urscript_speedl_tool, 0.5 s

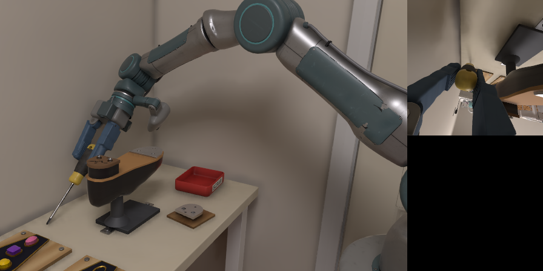R -242 324 843, -35 76 -55, 86 1 -52, 31. Camera 438, 1 28 96, 100 -4 0

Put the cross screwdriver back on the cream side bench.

speedl(in_tool([0.111, -0.005, 0.036, -0.06, 0.01, 0.05]), a=5)
rq_move(255)
